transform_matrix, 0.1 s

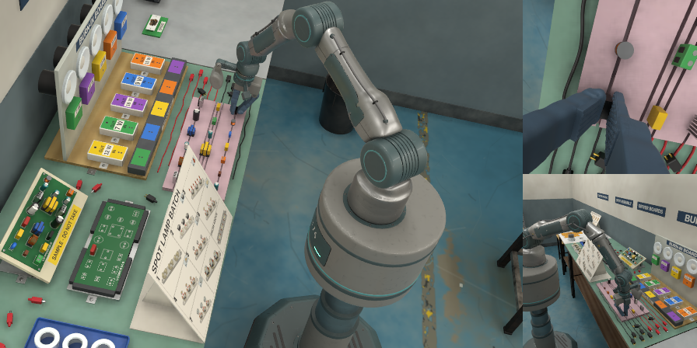R 271 -610 27, 8 -3 -100, 93 -35 9, 7. Base. Camera 771 1005 1523, -25 -64 -73, -96 22 15
matrix: 0.353 0.932 0.084 0.271 0.935 -0.352 -0.030 -0.610 0.002 0.089 -0.996 0.027; gripper: 0.007
base: 0.000 0.000 0.000

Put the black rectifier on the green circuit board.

matrix: 0.353 0.932 0.085 0.271 0.936 -0.352 -0.031 -0.610 0.001 0.090 -0.996 0.027; gripper: 0.006
